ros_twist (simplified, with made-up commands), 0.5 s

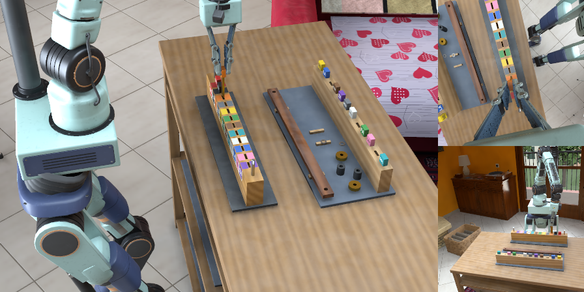R 397 145 183, 0 -13 -99, -100 1 0, 11. Base. Camera 57 -1341 1169, 17 76 -63, 97 -23 -1

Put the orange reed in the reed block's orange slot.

twist: {linear: {x: 0.001, y: 0.002, z: -0.041}, angular: {x: 0.00, y: 0.00, z: 0.00}}
gripper: {position: 0.007}
cmd_vel: {linear: {x: 0.000, y: 0.000}, angular: {z: 0.000}}
